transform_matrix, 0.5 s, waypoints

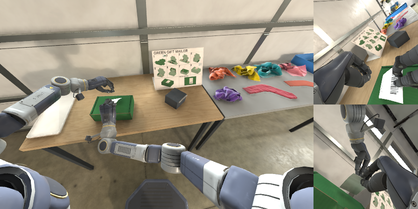R 528 271 933, 95 7 -31, 30 14 94, 0, tips 15 39 124, 24 50 126, 6 51 124, -10 43 57, -22 41 52. L 620 281 950, 31 -36 -88, -57 67 -47, 0, tips 16 -41 123, 23 -50 125, 7 -50 125, -10 -41 60, -22 -40 55. Base. Head 0 49. Camera 111 3 1402, 66 0 -75, 0 -100 0
right matrix: -0.108 0.301 0.948 0.528 0.988 0.139 0.068 0.271 -0.111 0.943 -0.312 0.933; gripper: 0.000; thumb: 0.015 0.039 0.124; index: 0.024 0.050 0.126; middle: 0.006 0.051 0.124; ring: -0.010 0.043 0.057; little: -0.022 0.041 0.052
left matrix: -0.762 -0.569 0.309 0.620 -0.648 0.674 -0.356 0.281 -0.006 -0.471 -0.882 0.950; gripper: 0.000; thumb: 0.016 -0.041 0.123; index: 0.023 -0.050 0.125; middle: 0.007 -0.050 0.125; ring: -0.010 -0.041 0.060; little: -0.022 -0.040 0.055
base: 0.000 0.000 0.000
head: 0.001 0.852

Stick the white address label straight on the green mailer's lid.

right matrix: -0.117 0.401 0.908 0.538 0.993 0.066 0.099 0.272 -0.020 0.913 -0.406 0.896; thumb: 0.017 0.045 0.122; index: 0.024 0.048 0.125; middle: 0.005 0.048 0.123; little: -0.021 0.042 0.052
left matrix: -0.767 -0.565 0.305 0.627 -0.642 0.678 -0.359 0.282 -0.004 -0.471 -0.882 0.921; thumb: 0.016 -0.044 0.122; index: 0.023 -0.048 0.125; middle: 0.007 -0.049 0.124; little: -0.021 -0.040 0.055
head: 0.002 0.851
